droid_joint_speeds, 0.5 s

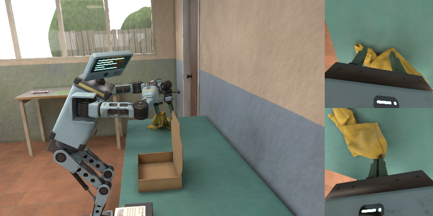R joints 114 11 -70 90 77 -101 41, 527 11 162, 14 10 -99, 57 -82 0, 3. L joints 118 24 -79 72 -101 90 -147, 653 145 134, 18 -5 -98, -23 -97 0, 62. Torso joints 365. Base. Camera 400 -1762 693, 9 96 -27, 99 -10 -3

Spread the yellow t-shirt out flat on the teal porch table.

[0.00, 0.00, 0.00, 0.00, 0.00, 0.00, 0.00, 1.00, -0.01, -0.06, -0.01, -0.08, -0.03, -0.05, -0.08, 0.44, 0.000, 0.000, 0.000, 0.000]
